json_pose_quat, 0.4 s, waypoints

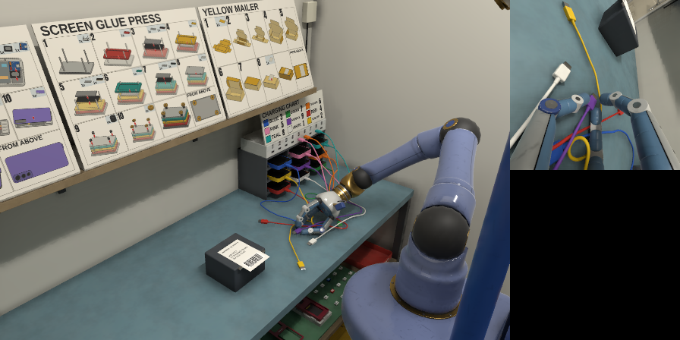R 475 -94 20, 33 82 -47, 89 -10 45, 18, tips 0 -18 146, 14 8 146, -13 10 146. Base. Camera -130 816 759, 59 -67 -45, -75 -66 0
{"arm": {"position": [0.475, -0.094, 0.020], "rotation": [0.166, -0.561, -0.649, -0.486], "gripper": 0.018, "thumb": [0.000, -0.018, 0.146], "index": [0.014, 0.008, 0.146], "middle": [-0.013, 0.010, 0.146]}, "base": [0.000, 0.000, 0.000]}

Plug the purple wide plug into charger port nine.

{"arm": {"position": [0.476, -0.094, 0.027], "rotation": [0.167, -0.562, -0.648, -0.487], "gripper": 0.000, "thumb": [0.000, -0.009, 0.143], "index": [0.004, 0.003, 0.142], "middle": [-0.004, 0.003, 0.141]}}
